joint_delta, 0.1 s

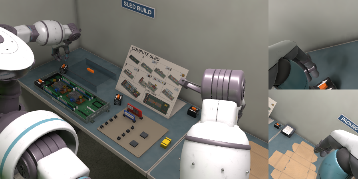R joints 4 81 61 119 90 -103 21, 429 -545 531, 0 0 -100, 100 0 0, 119, tips 21 -14 152, 30 130 154, 6 130 155. L joints 103 54 -106 57 68 -91 123, 746 707 101, 3 -3 -100, 44 -90 4, 20, tips 21 -38 153, 33 -78 154, 9 -78 154. Torso joints 527. Base. Camera -206 -756 1133, 60 52 -60, 67 -75 2

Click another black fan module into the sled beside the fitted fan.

R501500501501501499500500t500500500i500500500 L483478504462509486516499t500500500i500500500m500500500 B500500500
